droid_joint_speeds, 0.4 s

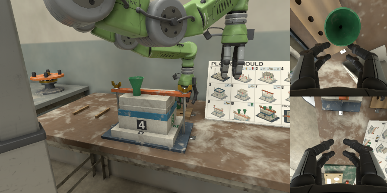R joints 6 -21 84 55 110 160 70, 474 -238 262, 0 1 -100, 83 56 0, 22, tips 19 -19 147, 18 19 147, -18 19 146, -18 -19 147. L joints -18 31 21 31 31 -100 -132, 597 32 68, 0 0 -100, 100 -1 0, 44, tips 19 30 147, 18 -30 147, -18 -30 146, -18 29 146. Torso joints 824. Base. Camera -102 -521 371, 59 75 -29, 78 -62 -4

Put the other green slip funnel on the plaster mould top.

[0.00, -0.01, 0.01, 0.01, 0.00, 0.00, 0.00, 0.83, 0.000, 0.000, 0.000, 0.000, 0.000, 0.000, 0.000, 0.000, 0.000, 0.000, 0.000, 0.000, 0.00, 0.08, -0.13, -0.06, -0.07, 0.16, -0.07, 0.65, 0.000, 0.000, 0.000, 0.000, 0.000, 0.000, 0.000, 0.000, 0.000, 0.000, 0.000, 0.000, 0.000, 0.000, 0.000, 0.000]
